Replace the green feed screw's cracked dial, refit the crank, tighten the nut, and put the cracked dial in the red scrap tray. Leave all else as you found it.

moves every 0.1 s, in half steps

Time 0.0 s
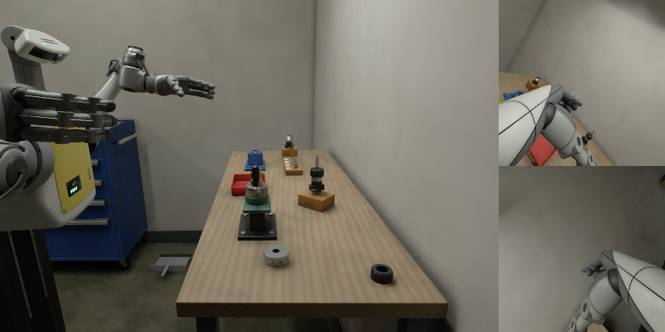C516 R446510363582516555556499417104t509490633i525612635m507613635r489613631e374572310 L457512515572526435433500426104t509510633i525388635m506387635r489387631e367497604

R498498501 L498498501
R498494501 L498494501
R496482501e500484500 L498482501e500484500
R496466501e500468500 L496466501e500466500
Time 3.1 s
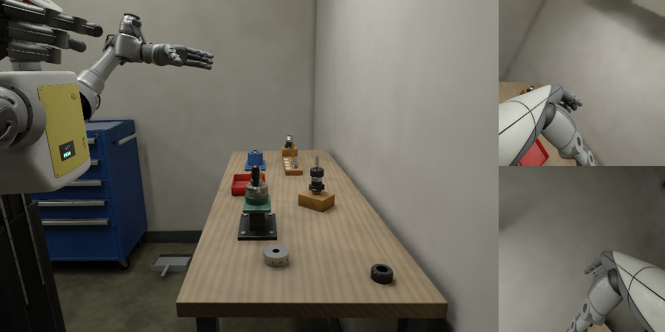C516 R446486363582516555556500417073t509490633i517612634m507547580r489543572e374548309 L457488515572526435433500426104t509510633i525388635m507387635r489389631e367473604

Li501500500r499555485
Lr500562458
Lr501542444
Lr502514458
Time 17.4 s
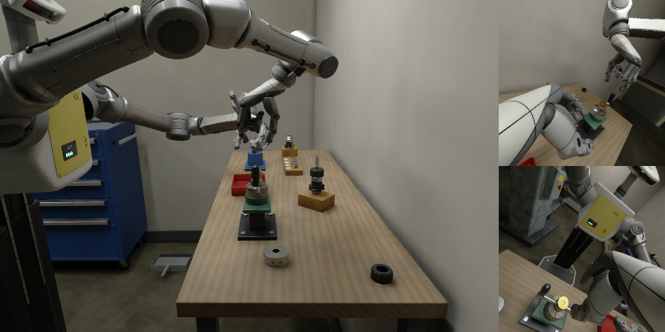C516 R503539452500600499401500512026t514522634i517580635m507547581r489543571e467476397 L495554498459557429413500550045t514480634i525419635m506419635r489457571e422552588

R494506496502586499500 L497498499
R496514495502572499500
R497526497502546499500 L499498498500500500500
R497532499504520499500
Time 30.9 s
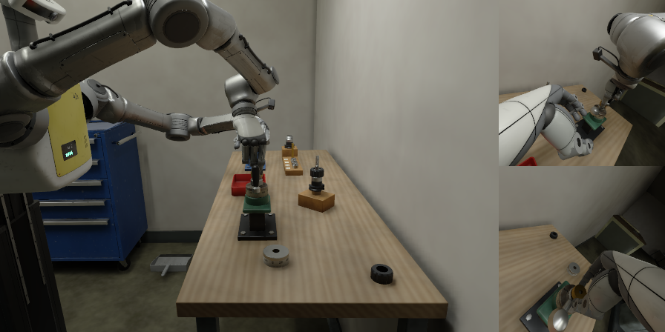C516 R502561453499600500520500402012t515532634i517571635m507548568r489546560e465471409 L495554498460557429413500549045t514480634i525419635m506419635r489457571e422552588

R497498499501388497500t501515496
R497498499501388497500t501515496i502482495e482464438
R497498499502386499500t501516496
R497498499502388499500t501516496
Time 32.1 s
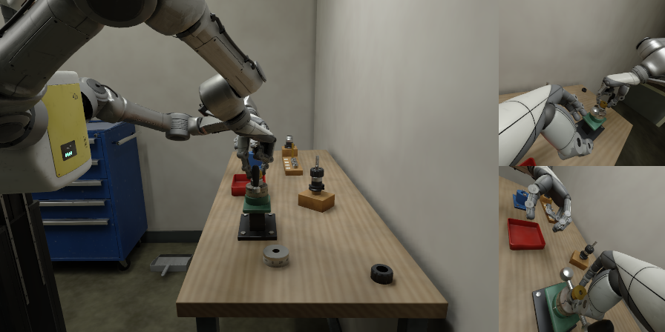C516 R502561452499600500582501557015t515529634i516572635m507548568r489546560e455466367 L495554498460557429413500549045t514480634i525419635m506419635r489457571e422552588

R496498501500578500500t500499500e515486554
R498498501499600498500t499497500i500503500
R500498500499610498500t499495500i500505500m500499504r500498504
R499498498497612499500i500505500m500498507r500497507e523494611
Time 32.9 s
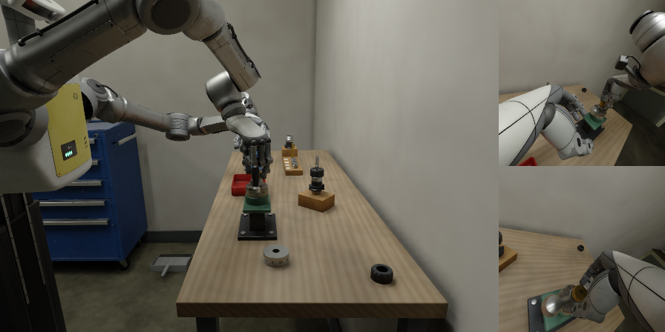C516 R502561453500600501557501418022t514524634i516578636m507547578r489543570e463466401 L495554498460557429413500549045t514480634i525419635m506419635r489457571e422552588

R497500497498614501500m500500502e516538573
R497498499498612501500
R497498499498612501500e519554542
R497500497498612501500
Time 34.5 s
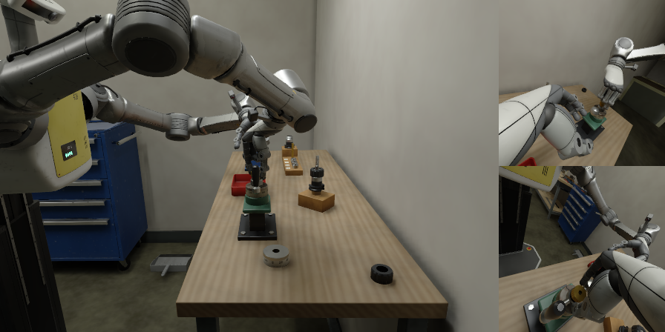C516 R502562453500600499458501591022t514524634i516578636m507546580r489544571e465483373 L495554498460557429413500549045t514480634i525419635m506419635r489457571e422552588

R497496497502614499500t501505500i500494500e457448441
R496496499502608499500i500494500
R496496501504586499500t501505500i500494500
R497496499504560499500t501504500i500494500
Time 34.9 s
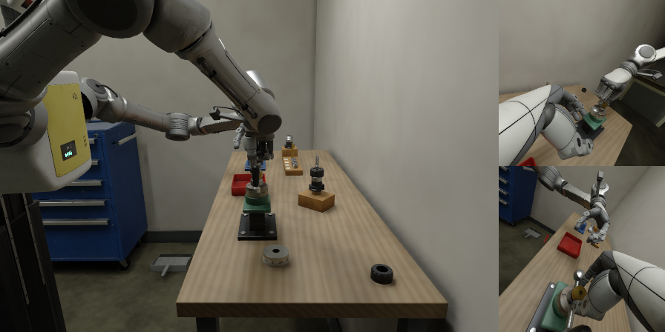C516 R502561453499600500526500596015t515528635i516572636m507546580r489544571e456470365 L495554498460557429413500549045t514480634i525419635m506419635r489457571e422552588

R497496499501530497500t500499500i500496500
R497498499499510498500t501506499i501492498m500501499
R497498499t501513496i502486495m500500497r500500497
Rt502519495i503483494m500500496
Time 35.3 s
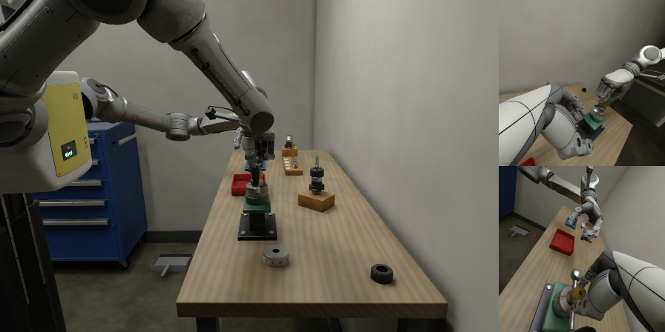C516 R502561453500600500535500594013t515529634i517570635m507547578r489544569e455466367 L495554498460557429413500549045t514480634i525419635m506419635r489457571e422552588

Rt501518495r500500497
Rt501518495i502483495m500500497r500500497
Rt502518495m500500497r500500497
R496496499t502518495m500500497r500500497
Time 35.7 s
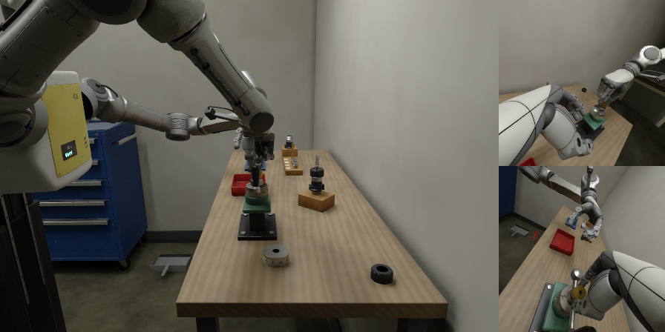C516 R502561453500600500535500594012t515530634i516570636m507547574r489544566e455466366 L495554498460557429413500549045t514480634i525419635m506419635r489457571e422552588

Rt501517495m500500497r500501497
Rt502517495m500500497r500501497
Rt502518495m500500497r500501497
Rt502517495m500500497
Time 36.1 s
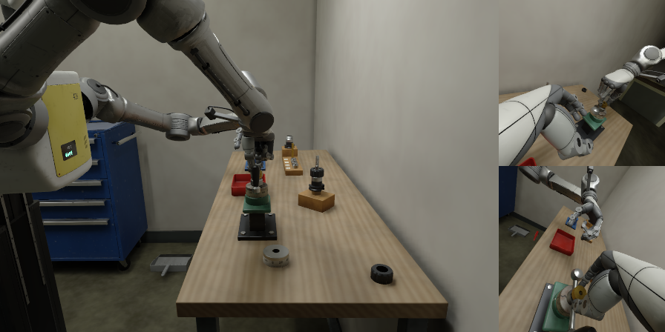C516 R502561453500600500535500594012t515530634i516570636m507547570r489545562e455466367 L495554498460557429413500549045t514480634i525419635m506419635r489457571e422552588

R497496499500486500500t501517495m500501498r500501498
R497496499500464500500t501517495m500501498
R497496499500436500500t501517495i503482494m500501499r500501499
R497496499500410500500t501517495m500501499
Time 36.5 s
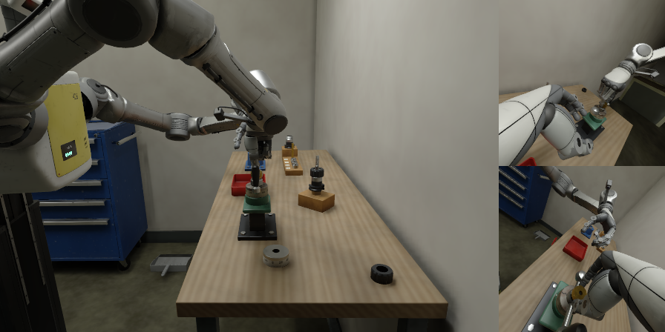C516 R502561452500600499500501600013t515530634i516570636m507548568r489546560e457473364 L495554498460557429413500549045t514480634i525419635m506419635r489457571e422552588

R497496499503394501500t501517495
R497496499501388502500t501517495e548558568
R498496501500388500500t501517495
R496496501500388500500t501517495
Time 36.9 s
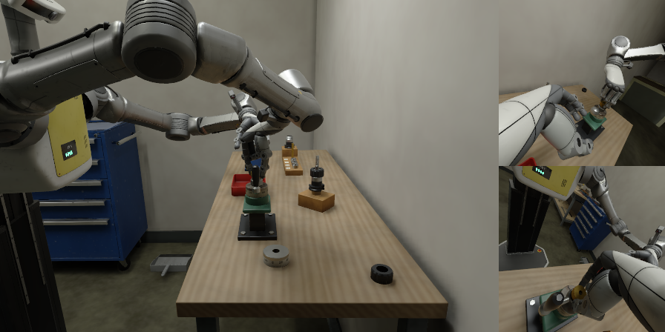C516 R502561452500600501434500575013t515530634i516570635m507549567r489546560e466485375 L495554498460557429413500549045t514480634i525419635m506419635r489457571e422552588

R496496501498390501500t501517495
R498496501497388499500t501517495e524516619
R496496501497388499500t501517495
R496496501497388499500t501517495
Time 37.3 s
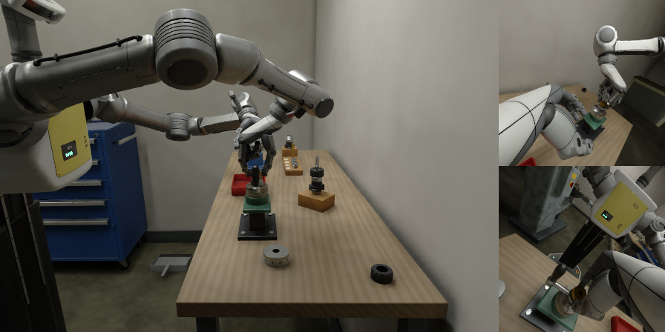C516 R502561452500600502400500503013t515530634i516570635m507549567r489546560e471489396 L495554498460557429413500549045t514480634i525419635m506419635r489457571e422552588

R498496501497388499500t501517496
R496496501497388499500t501518496
R496496501497388497500t501517495e488464560
R496496501497388497500t501518495
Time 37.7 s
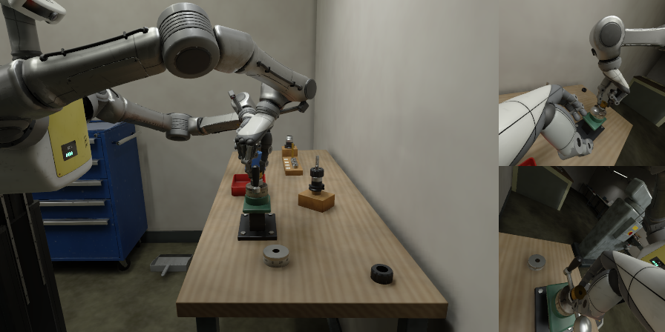C516 R502561452499600501438500421013t515530634i516570635m507549567r489546560e470484409 L495554498460557429413500549045t514480634i525419635m506419635r489457571e422552588

R496496501499388498500t501517495
R496496501499388498500t501517495
R496496499499386498500t501517495e480446492
R496496499499386498500t500516495
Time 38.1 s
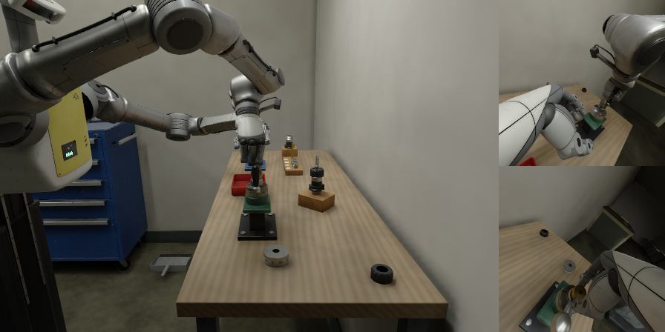C516 R502561452499600500506500400013t515531634i516570635m507549567r489546560e466473410 L495554498460557429413500549045t514480634i525419635m506419635r489457571e422552588

R496496499501388497500t500516495
R496496499501388497500t500516495
R496496499502388499500t500516496e480466435
R496496499502386499500t500516496
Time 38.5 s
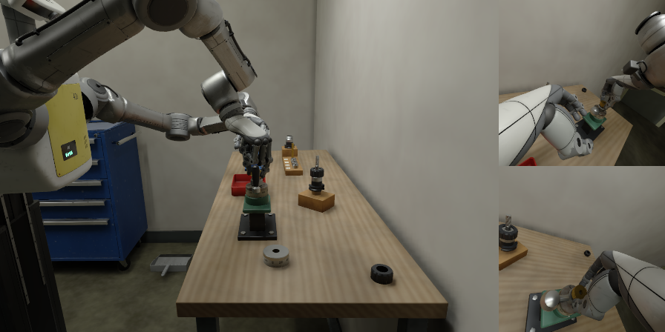C516 R502561452499600499584500445013t515531634i516571635m507549567r489546560e462464398 L495554498460557429413500549045t514480634i525419635m506419635r489457571e422552588

R496496499502386499500t500516496
R496496499502388499500t500516495
R495496498504390499500t500516495e479514397
R493498498504390501500t500516495
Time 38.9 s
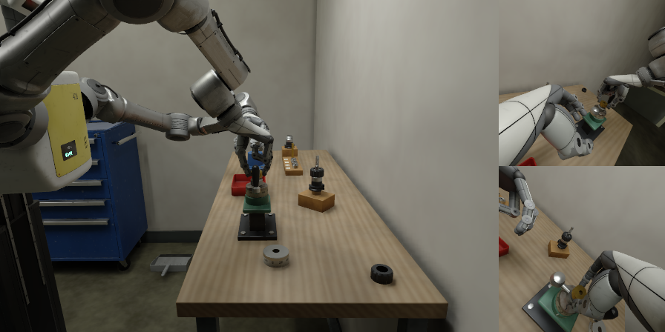C516 R502561452500600499597501524013t515531634i516571635m507549567r489546560e458464377 L495554498460557429413500549045t514480634i525419635m506419635r489457571e422552588

R493498498503402501500t500508498i502490498e483524423
R496496499504424501500t500499500i500499500
Ri500500499
R496496499504512501500t500499500i500500499
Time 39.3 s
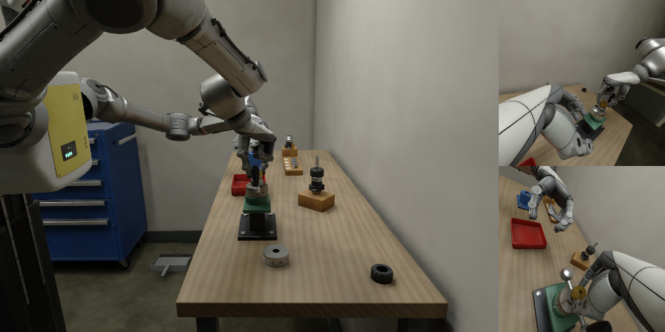C516 R502561452500600499578501562015t515529634i516572636m507549567r489546560e455469365 L495554498460557429413500549045t514480634i525419635m506419635r489457571e422553588

R496498499503554501500i500501500
R496498501500586500500t500499500
R496498501499604498500t499495500i500504500m500500501r500500501
R498498501499610498500i500505500m500499506r500498505
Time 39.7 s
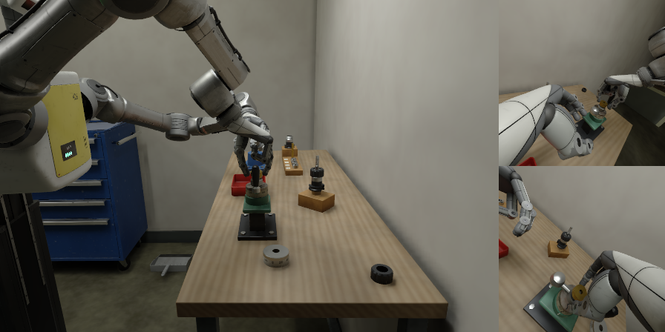C516 R502561453499600501600501502020t515526634i516576635m507549568r489546561e457462378 L495554498460557429413500549045t514480634i525419635m506419635r489457571e422553588

R498498501499612498500r500499506
R497498499497612499500i500501500m500500506r500499506
R497498499498614501500m500500506r500499506
R497500499498614501500m500500502e522530590
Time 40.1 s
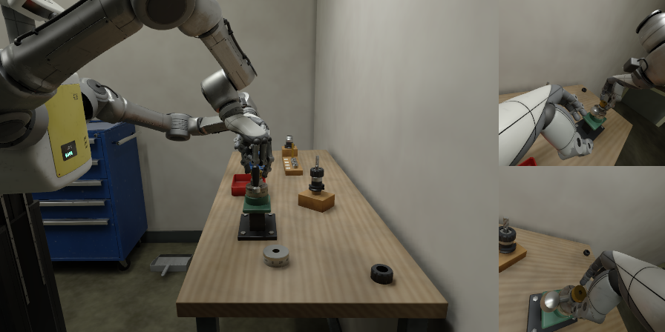C516 R502560453500600501576501435023t514524634i516578636m507548576r489544568e462464398 L495554498460557429413500549045t514480634i525419635m506419635r489457571e422553588

R497500497498612501500i500499500m500500502r500499503
R497500497498612501500m500500502
R497500499498612501500m500499504
R497500499498612501500m500500502
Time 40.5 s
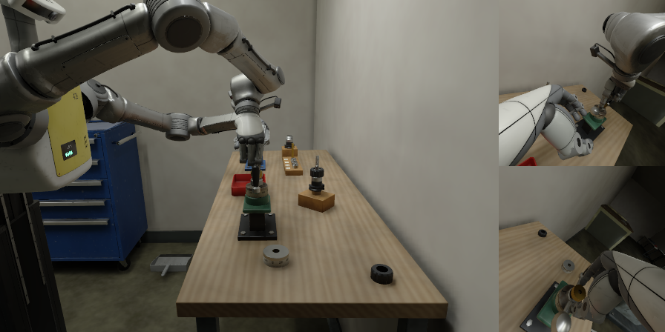C516 R502560453500600500493500400022t514524634i516578636m507547579r489543571e466473410 L495554498460557429413500549045t514480634i525419635m506419635r489457571e422552588

R497500497500612500500m500500502e520558520
R497500497500612500500
R497498499500612500500
R499500496500612500500
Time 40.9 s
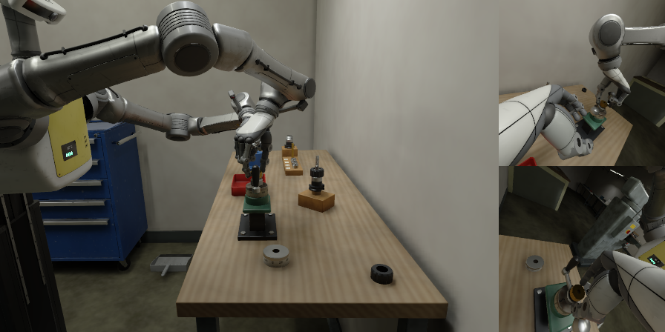C516 R502560453500600500422500438022t514524634i516578636m507547580r489543571e470483410 L495554498460557429413500549045t514480634i525419635m506419635r489457571e422552588

R498500494500612500500
R498500494502614499500e509526437
R499500496502614499500
R497498497502612499500
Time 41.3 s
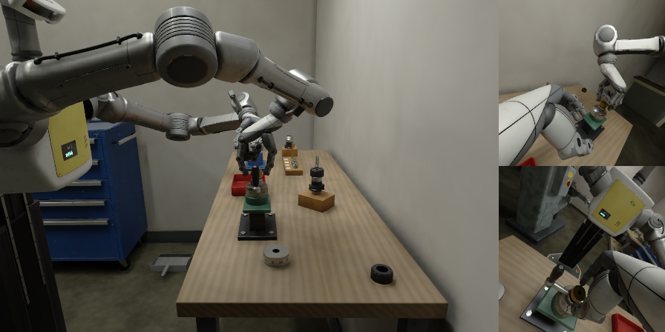C516 R502561453500600499401500516022t514524634i516578636m507547580r489543571e471488397 L495554498460557429413500549045t514480634i525419635m506419635r489457571e422552588

R497498497502612499500
R499498498502614499500
R499498496502614499500
R497498497502614499500
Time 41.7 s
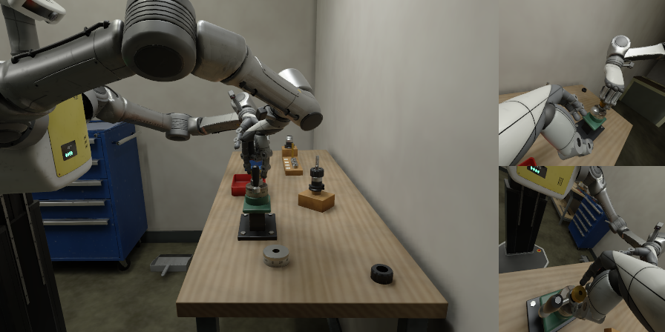C516 R502561452500600498445501584022t514524634i516578636m507547580r489543571e466485376 L495554498460557429413500549045t514480634i525419635m506419635r489457571e422552588

R497496499504614499500t500502500i500496500
R497496499503612497500t501504500i500494500
R497496499503602497500i500494500
R497496499504580499500t500504500i500494500
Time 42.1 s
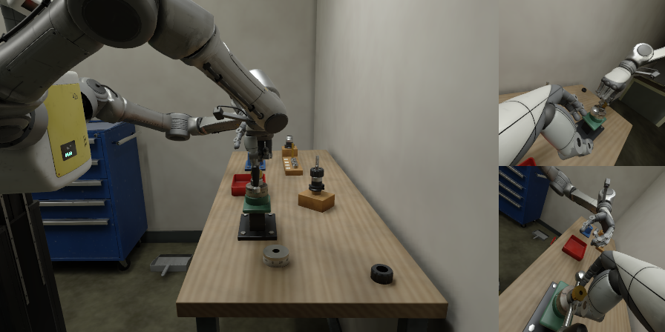C516 R502561452499600499519501598016t515528634i516572636m507547580r489543571e457473364 L495554498460557429413500549045t514480634i525419635m506419635r489457571e422552588

R497496499502552499500i500494500
R499498498501524497500t500500501i500499499
R499498498t500505499i501492498m500500499
Rt501512497i502487496m500500496r500500497
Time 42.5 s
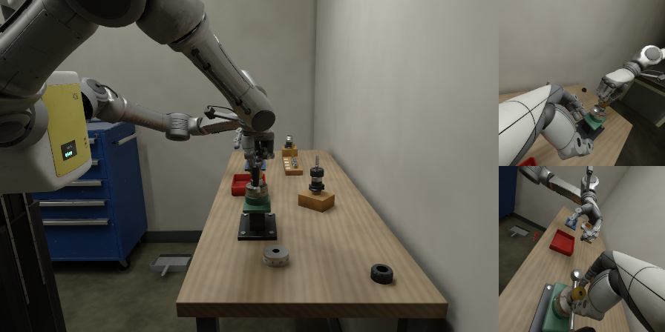C516 R502561453500600500535500594014t515529634i516571636m507547580r489543571e455467365 L495554498460557429413500549045t514480634i525419635m506419635r489457571e422552588

R497498497500500500500t501515496i502484496
R497498499500490500500t501516495i503482494m500500496r500500497
R497498499500468500500t501515496m500500497r500500497
R499498498500442500500t501515496m500500497r500500497
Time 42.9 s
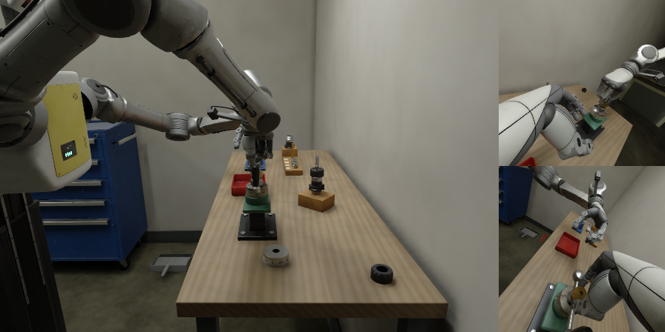C516 R502561453500600500519500598013t515529634i517569635m507547575r489543566e456470364 L495554498460557429413500549045t514480634i525419635m506419635r489457571e422552588

R499498498500414500500t501516496i502484495m500500497r500500497
R499498498500396500500t501516495m500500497r500501497e545572537
R499498498500388500500t501516495m500500497r500501497
R500498500500388500500t501516496m500500497r500501497
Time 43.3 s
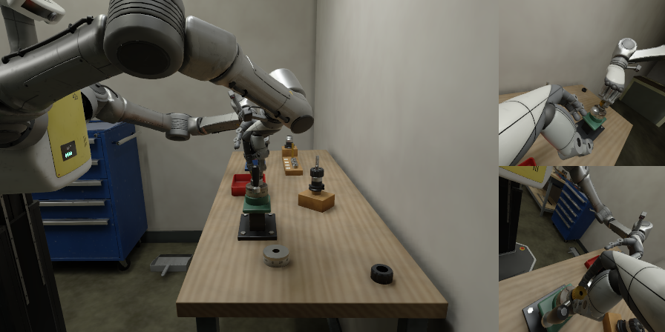C516 R502561452500600500446500584013t515530634i517570635m507547571r489544563e464484369 L495554498460557429413500549045t514480634i525419635m506419635r489457571e422552588

R500498500500388500500t501515496m500500497r500501498
R498498501498388501500t501515496m500501497
R499498503498388501500t501515496r500502499e529522619
R499498503498388501500t501515496
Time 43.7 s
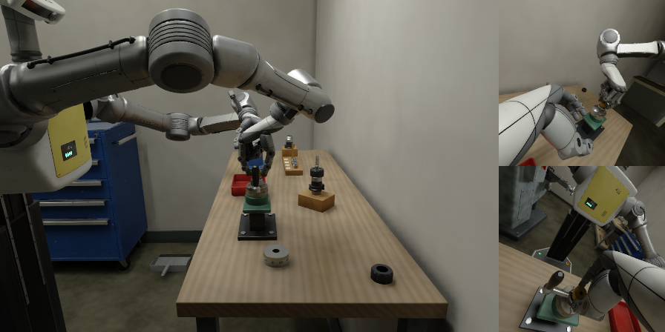C516 R502561452500600501402499518013t515530634i516570635m507548568r489546561e471490389 L495554498460557429413500549045t514480634i525419635m506419635r489457571e422552588

R497496503497386499500t501515496
R497496503497386499500t501515496
R497496503497388499500t501516496e493476579
R497498503497388499500t501515496
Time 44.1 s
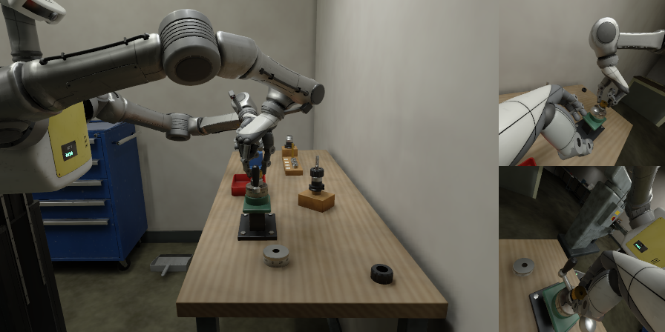C516 R502561452499600501420500440013t515530634i516570635m507548568r489547560e471488406 L495554498460557429413500549045t514480634i525419635m506419635r489457571e422552588

R495496504499386498500t501515496
R494496502499386498500t501515496
R496496501499386498500t501515496
R496496501499386498500t501515496e482446496
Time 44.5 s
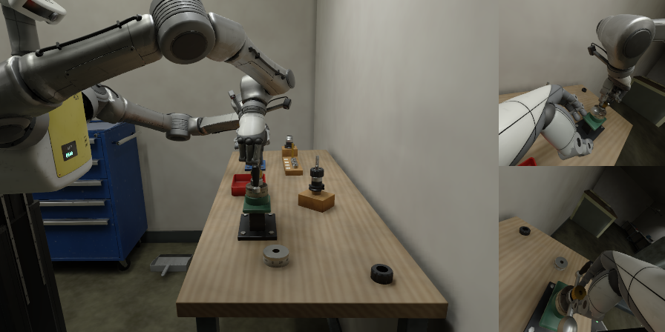C516 R502561452499600501491500400013t515530634i516570635m507548568r489547560e468478410 L495554498460557429413500549045t514480634i525419635m506419635r489457571e422553588

R494496502499386498500t501515496
R494496500499388498500t501515496
R494498500502388499500t501515496
R496496499502386499500t501514496i503482495
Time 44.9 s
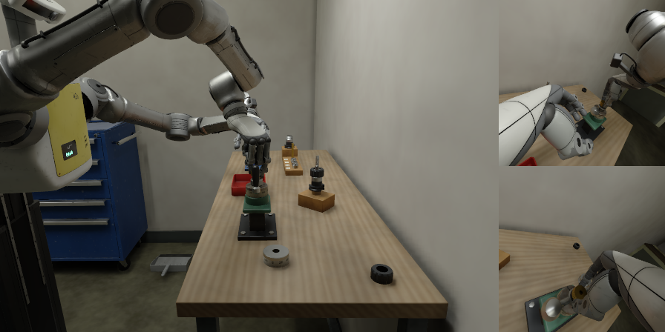C516 R502561453499600500567501426013t515530634i516571635m507548568r489547560e464467402 L495554498460557429413500549045t514480634i525419635m506419635r489457571e422552588

R496496499502386499500t501514496e480476422
R493498498502386499500t501514496
R493498498502386499500t501515496
R495498498502388499500t501514496
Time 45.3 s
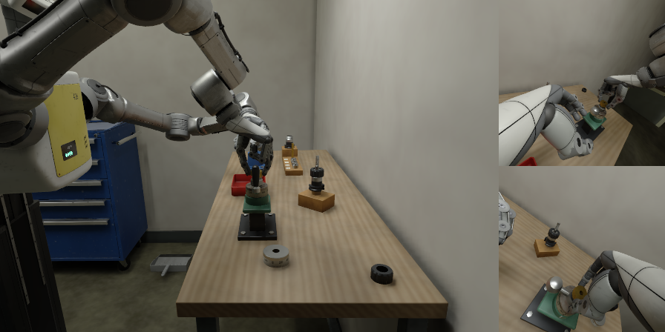C516 R502561453499600499600501500013t515530634i517570636m507548568r489547560e459464383 L495554498460557429413500549045t514480634i525419635m506419635r489457571e422552588

R495498498503390501500t501514496i502482494e479522401
R494498496503400501500t500509498i501489497e481520424
R495498498502420499500t500501500i500498500
R497498497504454499500t500499500i501500500
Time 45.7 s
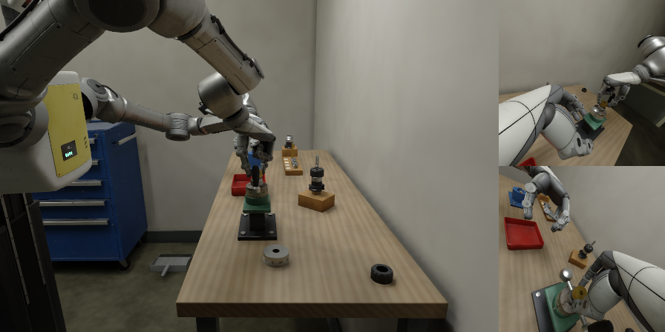C516 R502560453500600498579501561015t515529634i516572636m507548568r489547560e456468366 L495554498460557429413500549045t514480634i525419635m506419635r489457571e422552588

R497498497504502501500i501500500e501498502
R497500497503546501500t500500499i500501500e505478537
R496498501500582500500t500499500
R497498503500602500500t499496500i500503499
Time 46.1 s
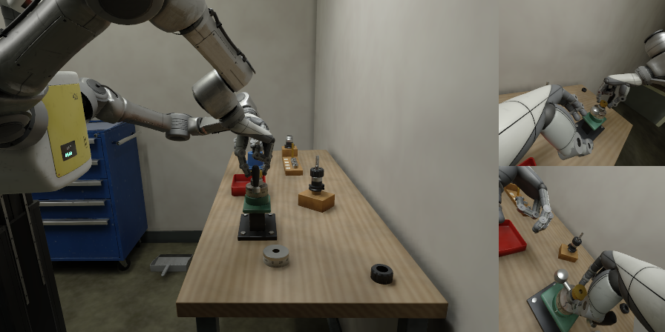C516 R502561452499600500594501534016t515529633i517574636m507548568r489547560e456465371 L495554498460557429413500549045t514480634i525419635m506419635r489457571e422553588

R499496503499608498500t499495500i500505499m500499505r500498504
R497498499497610499500m500498508r500497507
R497498499497610499500t500499500i500502500m499499509r500497507
R497498499497610499500t500500501m499500507r500499506e522516603
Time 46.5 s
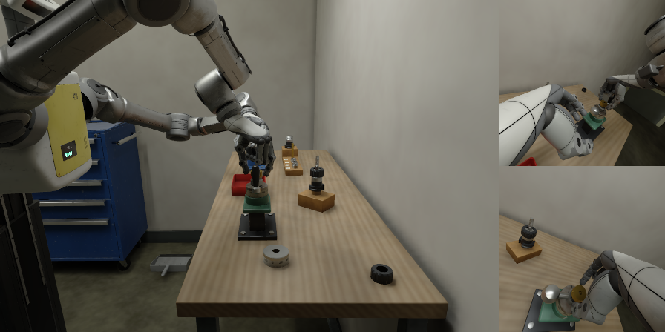C516 R502560452500600501585501447022t514524633i517578635m507547577r489543568e461463391 L495554498460557429413500549045t514480634i525419635m506419635r489457571e422552588

R496498499498610501500r500500504
R496498499498610501500i499499500m500500502
R497500499498610501500m500500501
R497500499498610501500r500500501e520550554
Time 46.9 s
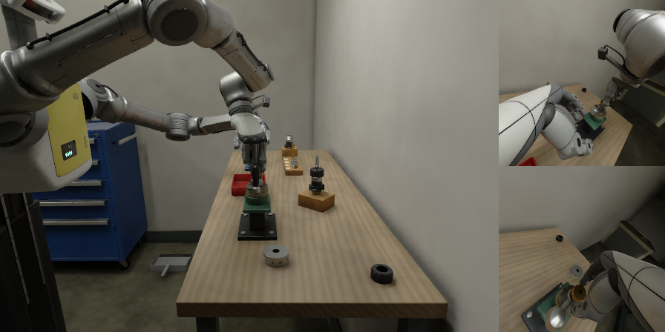C516 R502560453500600501530501404022t514524634i516578635m507547579r489544571e465470407 L495554498460557429413500549045t514480634i525419635m506419635r489457571e422552588

R497502497499610503500
R497500497500610500500
R497500497500608500500
R497500499500608500500
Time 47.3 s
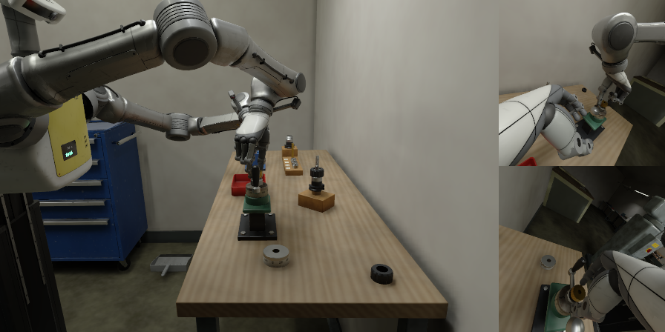C516 R502560453500600500451500413022t514524634i516578635m507547579r489544571e469481411 L495554498460557429413500549045t514480634i525419635m506419635r489457571e422552588

R497500499501608502500e515550482
R499500496503608501500t500503500i500497500
R499500496502608499500t501506500i500495500
R499498496502600499500i500495500
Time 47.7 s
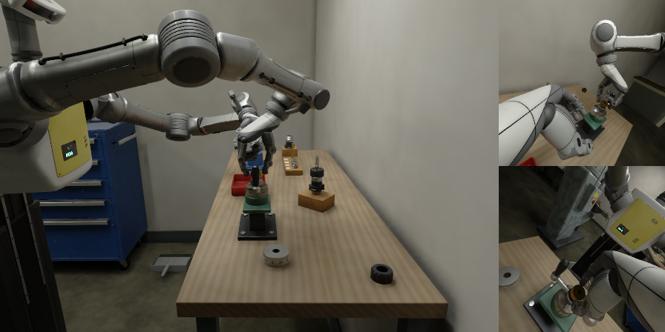C516 R502560453500600499401500484016t515528634i516575635m507547579r489544571e471488403 L495554498460557429413500549045t514480634i525419635m506419635r489457571e422552588

R496498495503580501500t501505500i500495500
R497498497503554501500t500500499i500495500
R497498499502526499500i500495500
Ri500497500
